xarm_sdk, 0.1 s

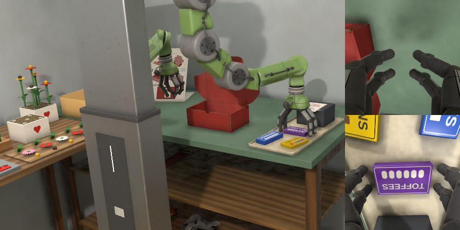R 486 -351 19, 0 -1 -100, 6 100 -1, 109, tips 19 -62 146, 18 62 147, -18 62 147, -18 -62 146. L 429 225 130, 10 -7 -99, 1 100 -7, 28, tips 18 23 146, 18 -20 146, -18 -20 146, -18 20 146. Base. Camera -1084 -1077 629, 72 63 -29, 63 -77 -9
right.set_servo_cartesian([486.5, -351.4, 18.5, -179.6, 0.1, 176.8])
right.set_gripper_position(733)
right.move_thumb(18.6, -62.3, 146.4)
right.move_index(18.4, 62.4, 146.8)
right.move_middle(-18.4, 62.0, 146.7)
right.move_ring(-18.4, -62.0, 146.4)
left.set_servo_cartesian([429.3, 224.5, 130.1, -176.0, 6.0, 179.8])
left.set_gripper_position(187)
left.move_thumb(18.1, 23.5, 145.9)
left.move_index(18.4, -20.3, 145.7)
left.move_middle(-18.4, -19.9, 145.7)
left.move_ring(-18.4, 20.0, 146.0)
base.move(0.0, 0.0, 0.0)

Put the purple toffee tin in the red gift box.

right.set_servo_cartesian([486.3, -351.6, 18.7, -179.5, 0.2, 176.8])
right.set_gripper_position(661)
right.move_thumb(18.6, -56.3, 146.4)
right.move_index(18.4, 57.4, 146.8)
right.move_middle(-18.4, 57.0, 146.7)
right.move_ring(-18.4, -57.0, 146.4)
left.set_servo_cartesian([429.4, 224.5, 130.1, -176.0, 6.0, 179.8])
left.set_gripper_position(205)
left.move_thumb(18.1, 23.3, 146.1)
left.move_index(18.4, -23.4, 146.3)
left.move_middle(-18.4, -23.2, 146.3)
left.move_ring(-18.4, 23.0, 146.5)
base.move(0.0, 0.1, 0.0)
